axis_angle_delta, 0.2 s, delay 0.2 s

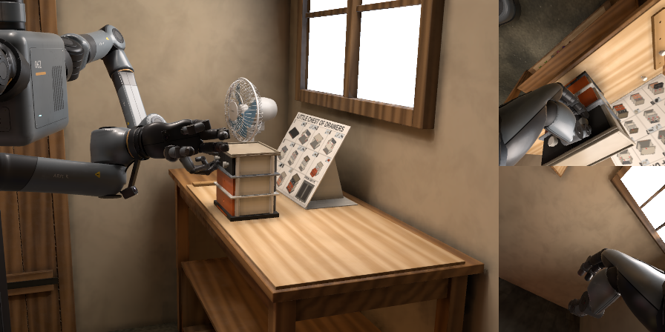R 518 -357 1097, 52 -85 12, 83 53 15, 50, tips 17 14 124, 27 80 125, 6 80 125, -13 40 67. L 487 398 923, 95 31 0, -2 7 100, 10, tips 17 -31 124, 24 -57 124, 6 -57 124, -14 -42 57. Base. Camera 590 -1274 1262, 1 98 -21, 100 0 1

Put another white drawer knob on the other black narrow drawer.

right position: 0.0 0.0 0.0; gripper: 5.0; thumb: 0.0 0.0 0.0; index: 0.0 0.0 0.0; middle: 0.0 0.0 0.0; ring: 0.0 0.0 0.0
left position: -0.1 0.0 0.1; rotation: 0.95 0.32 0.00 49.6; gripper: 0.0; thumb: 0.0 -1.2 -0.3; index: 0.0 0.5 -0.2; middle: 0.0 0.7 -0.3; ring: 0.0 0.0 0.0
base: 0.0 0.0 0.0
